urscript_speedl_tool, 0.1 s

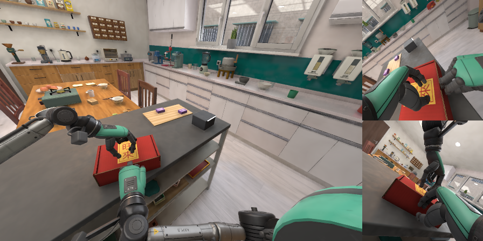R -164 416 267, -23 77 60, -26 -64 72, 15, tips 15 32 125, 23 61 125, 6 64 127, -10 40 66, -22 39 60. L -196 360 330, 10 99 -1, -75 7 -66, 31, tips 15 -24 124, 24 -70 126, 6 -69 125, -10 -40 65, -22 -40 57. Base. Head -25 25. Camera 462, 3 53 85, 100 -6 0

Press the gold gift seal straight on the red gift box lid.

speedl(in_tool([0.000, 0.000, 0.000, 0.00, 0.00, 0.00]), a=5) # right
rq_move(218) # right
set_thumb([0.000, 0.000, 0.000]) # right
set_index([0.000, 0.000, 0.000]) # right
set_middle([0.000, -0.010, -0.003]) # right
set_ring([0.000, 0.000, 0.000]) # right
set_little([0.000, 0.000, 0.000]) # right
speedl(in_tool([-0.113, -0.038, -0.001, 0.00, 0.00, 0.00]), a=5) # left
rq_move(166) # left
set_thumb([0.000, 0.000, 0.000]) # left
set_index([0.000, 0.000, 0.000]) # left
set_middle([0.000, 0.000, 0.000]) # left
set_ring([0.000, 0.000, 0.000]) # left
set_little([0.000, 0.000, 0.000]) # left
set_base([0.000, 0.000, 0.00])
set_head([0.00, 0.00])
